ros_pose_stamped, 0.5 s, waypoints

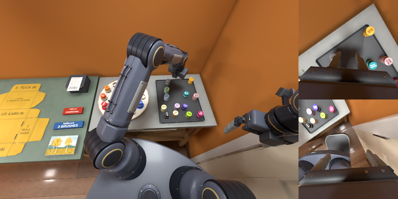R 261 -229 313, 0 0 -100, 0 -100 0, 110. L 633 64 92, 28 -7 -96, -25 -97 0, 44. Base. Head 22 58. Camera 36 25 729, 49 20 -85, 38 -93 0
right_pose: {position: {x: 0.2614, y: -0.2290, z: 0.3134}, orientation: {x: -1.000, y: 0.000, z: 0.001, w: 0.000}}
right_gripper: {position: 0.1100}
left_pose: {position: {x: 0.6327, y: 0.0642, z: 0.0918}, orientation: {x: 0.981, y: -0.125, z: 0.144, w: 0.017}}
left_gripper: {position: 0.0436}
base: {forward: 0.0000, left: 0.0000, turn_left: 0.000}
head: {pan: 0.386, tilt: 1.015}

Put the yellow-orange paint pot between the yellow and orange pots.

right_pose: {position: {x: 0.2614, y: -0.2295, z: 0.3133}, orientation: {x: -1.000, y: 0.000, z: 0.000, w: 0.001}}
left_pose: {position: {x: 0.7006, y: -0.0307, z: 0.0740}, orientation: {x: 0.978, y: -0.135, z: 0.155, w: 0.020}}
base: {forward: -0.0002, left: 0.0000, turn_left: 0.000}
head: {pan: 0.385, tilt: 1.014}
